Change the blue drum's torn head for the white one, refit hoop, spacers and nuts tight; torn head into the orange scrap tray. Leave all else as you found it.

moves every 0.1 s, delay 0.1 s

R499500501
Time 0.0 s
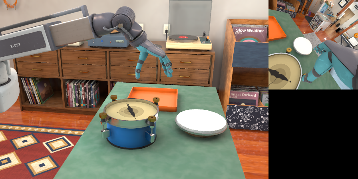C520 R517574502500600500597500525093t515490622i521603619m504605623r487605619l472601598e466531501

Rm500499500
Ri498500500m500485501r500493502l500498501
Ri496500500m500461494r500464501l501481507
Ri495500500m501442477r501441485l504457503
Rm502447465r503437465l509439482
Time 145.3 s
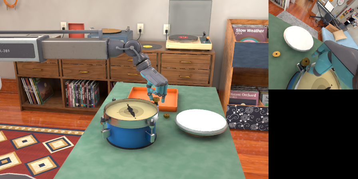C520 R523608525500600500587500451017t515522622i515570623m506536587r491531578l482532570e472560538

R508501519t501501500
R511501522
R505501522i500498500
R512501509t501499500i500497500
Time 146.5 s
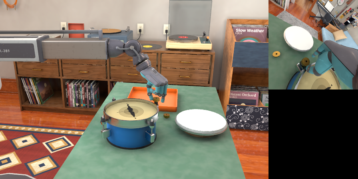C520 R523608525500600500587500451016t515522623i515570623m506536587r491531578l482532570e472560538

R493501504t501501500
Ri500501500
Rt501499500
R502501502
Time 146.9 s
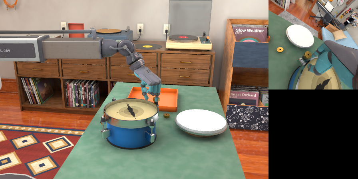C520 R518608527500600500587500451012t514526622i515570623m506536587r491531578l482532570e467560539

R509501508
R516501515
R511501522i500499500
R504501522
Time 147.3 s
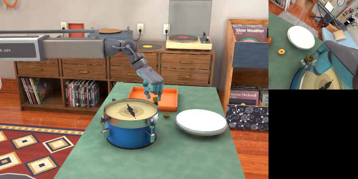C520 R522608530500600500587500451014t515525622i515572623m506536587r491531578l482532570e471560542

R512501509
R523502492
R511502483
R492501480
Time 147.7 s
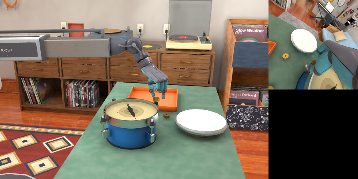C520 R527608534500600500587500451013t515525622i515570623m506536587r491531578l482532570e476560546

R489500478
R495501476
R487502489t494506499
R478502506t496509499
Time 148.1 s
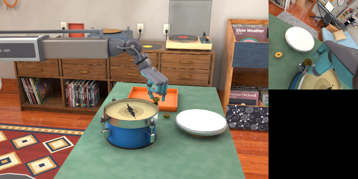C520 R525607525500600500587500451020t517518623i515570623m506536587r491531578l482532570e474560538

R489501516t499504500
R508501519t501501500
R511501523
R505501523
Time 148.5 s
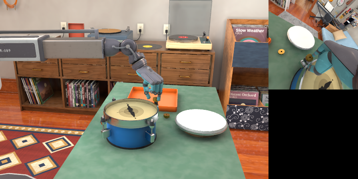C520 R521608530500600500587500451013t514526622i514572623m506536587r491531578l482532570e470560542

R513501509t501499500
R523502492i500497499
R511502483i500499500
R492501481
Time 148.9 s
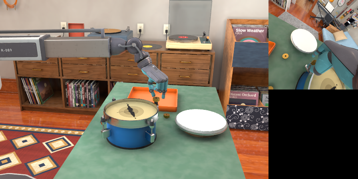C520 R527608534500600500587500451013t515525622i515570623m506536587r491531578l482532570e476560545

R490500478i500501500
R495501476t495501500
R487501488t493506499
R478502506t495510498
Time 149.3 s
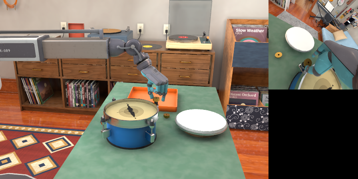C520 R525607526500600500587500451021t517517623i515569623m506536587r491531578l482532570e474560538

R489501517t499505499
R508501518t501501500
R512501511
R506502504
